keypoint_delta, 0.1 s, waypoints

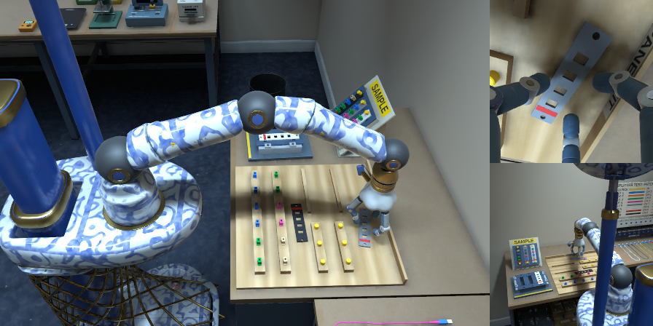R 332 923 687, 0 100 -1, 98 0 -18, 48, tips 0 -32 147, 28 16 146, -27 16 146. Base. Camera 962, -1 71 70, 100 1 0

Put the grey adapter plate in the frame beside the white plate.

R500513500505500499496500500t500500500i500500500m500500500 B500500500
